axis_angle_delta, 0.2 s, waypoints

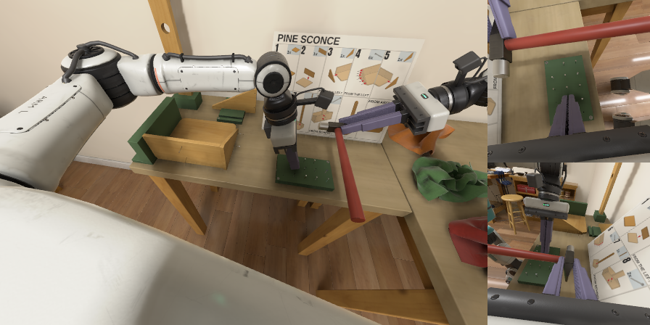R 566 -112 126, -16 85 -50, 98 18 0, 21. L 462 -13 40, 7 -37 -93, -99 -16 0, 2. Base. Head 20 52. Camera 141 26 415, 58 21 -79, 34 -94 0

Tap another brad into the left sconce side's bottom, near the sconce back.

right position: 0.0 0.1 0.0; rotation: 0.50 0.70 0.50 0.5; gripper: 0.0
left position: 0.0 0.3 2.0; rotation: -0.08 -0.98 0.17 0.1; gripper: 0.0
head: -0.1 0.0
